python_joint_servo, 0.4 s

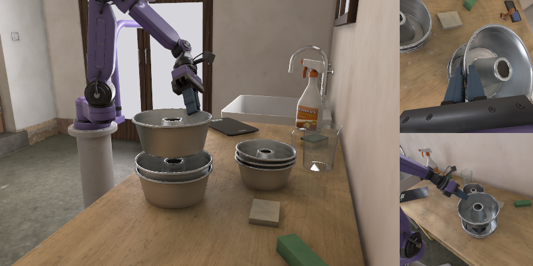R joints 43 -62 2 131 -58 54 -113, 410 -138 207, 35 -60 -72, -27 -80 54, 11. Camera 665 -998 417, -26 92 -29, 96 27 0
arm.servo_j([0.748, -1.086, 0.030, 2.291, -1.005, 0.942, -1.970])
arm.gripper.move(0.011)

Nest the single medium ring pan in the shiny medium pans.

arm.servo_j([0.771, -1.080, 0.157, 2.362, -1.135, 0.797, -1.760])
arm.gripper.move(0.000)
